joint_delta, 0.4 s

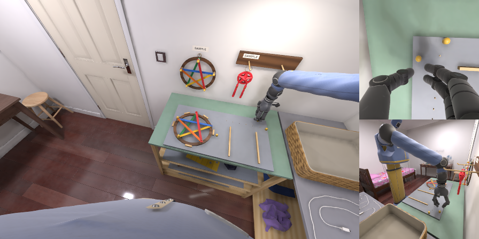R joints 88 31 -122 62 -57 10 -54, 948 -386 75, 5 -2 -100, -100 1 -5, 22, tips 0 -23 177, 15 21 178, -15 22 178. Torso joints 877. Base. Camera 133 13 886, 60 17 -78, 27 -96 -1

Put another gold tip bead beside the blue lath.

R513474459496493493414501t500499500i500500500m500500500 B500500500
